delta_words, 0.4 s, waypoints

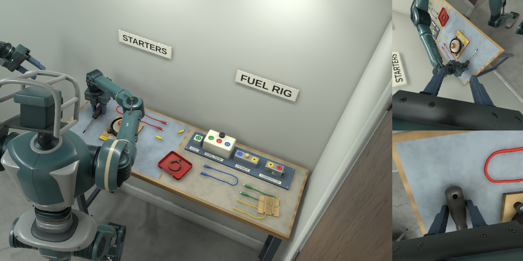R -358 1373 1368, 0 100 0, 96 0 -30, 41. L -560 1064 1258, 71 70 2, -70 71 -2, 55. Base. Camera 1387, 6 73 68, 100 -9 0

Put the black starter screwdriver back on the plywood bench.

R up 4 tipaway 0 open 9 L right 0
